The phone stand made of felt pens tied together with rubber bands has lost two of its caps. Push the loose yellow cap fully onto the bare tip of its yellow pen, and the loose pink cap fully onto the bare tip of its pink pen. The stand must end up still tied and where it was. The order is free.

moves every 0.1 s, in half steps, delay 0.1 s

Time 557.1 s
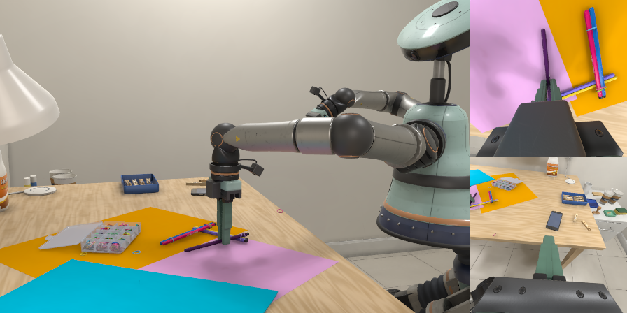C510 R540566683419554478474501597000e645541739 L494606549498600499444500583007e556539513

hold
hold
hold
hold
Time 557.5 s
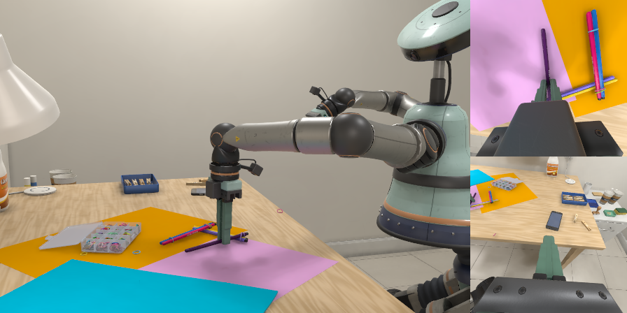C510 R540566683419554478474501597000e645541739 L494606549498600499442500582007e556538513

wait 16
L500500500501500498500
L500502500503500497508
hold
L500500500501500498500
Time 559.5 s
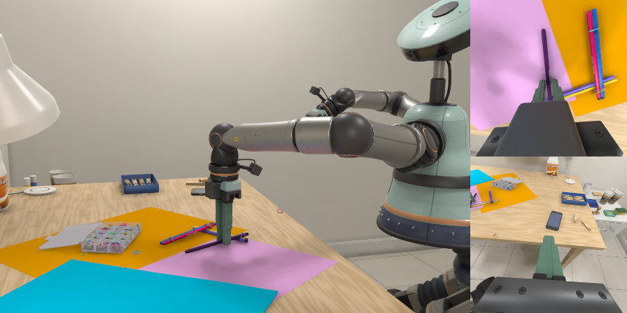C510 R540566683419554478474501597000e645541739 L494606549499600500442500582015e556538513

hold
L500496500
L498482499
L495466502
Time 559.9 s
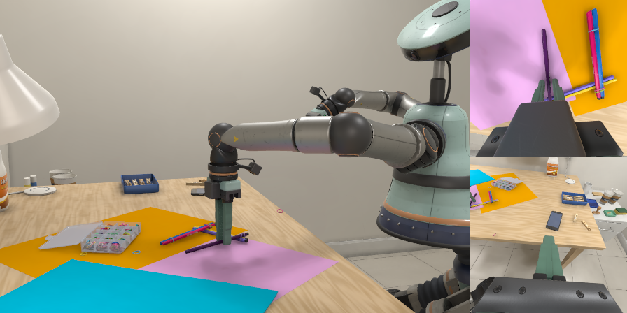C510 R540566683419554478474501597000e645541739 L494605549500600500442500582015e555538514

L475462511496496505500
L456468520493490510500
L444482523492490509500
L439492525494490508500
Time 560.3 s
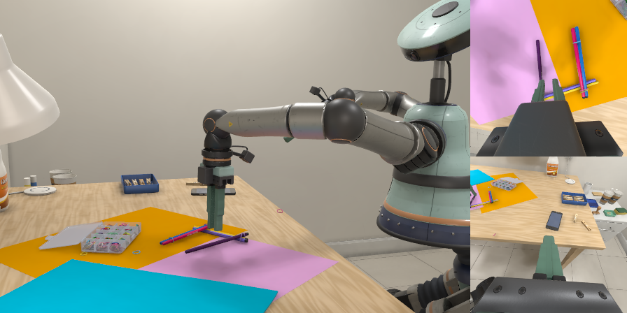C510 R540566683419554478474501597000e645540739 L487598552496600496439500579015e553532518

L435498528494492508500
L435500528494492508500
L435504528494492508500
L437508529494492508500
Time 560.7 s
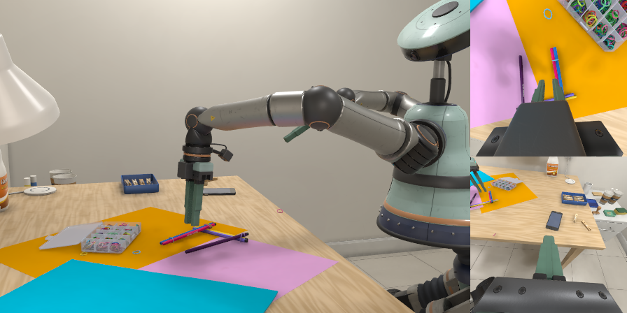C510 R540566683419554478474500597000e645540739 L473598558491599491434500575015e544527532

L443520525492492509500
L452532520492492509500
L471536511495494507500
L489534504
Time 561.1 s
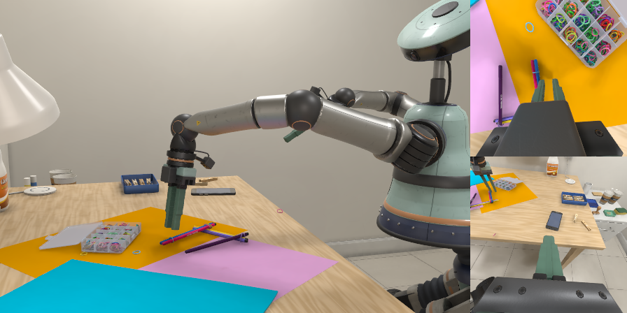C510 R540566683419554478474501597000e645540739 L462603563486598485430501571015e537529546

L501520498
L505506493
L508500491500496500500
L509500489500490500500
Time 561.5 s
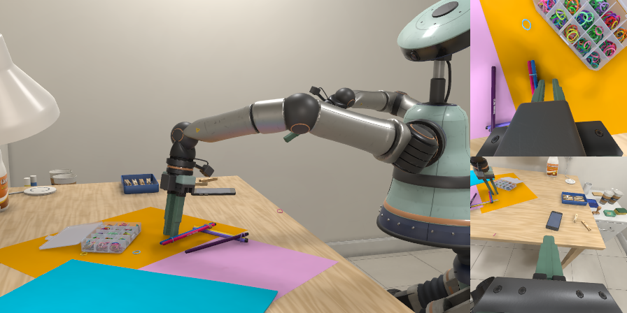C510 R540566683419554478474501597000e645540739 L462606562485598484429500570015e536531547

L507500488500486500500
L507500490500486500500
L507500490500486500500
L507500490500486500500
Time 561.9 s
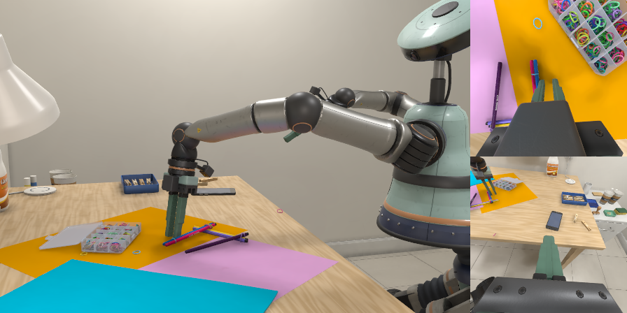C510 R540566683419554478474501597000e645541739 L464606560486598483422500563015e537530546

L506500492500488500500
L504496495500492500500
L500482500500496500500
L498466504501498498500
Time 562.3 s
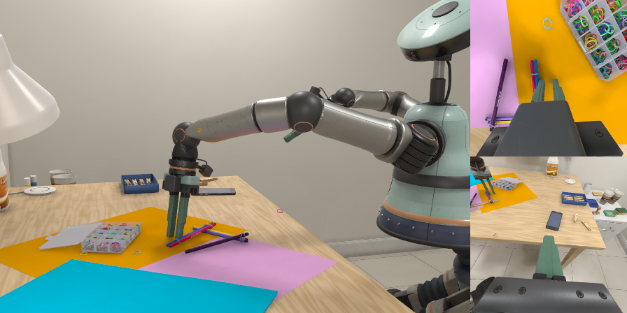C510 R540566683419554478474501597000e645541739 L465606559488598482418500557015e537530545

L507456510504502495500
L520456513510504493534
L539470515512504492500
L556486516510504491500
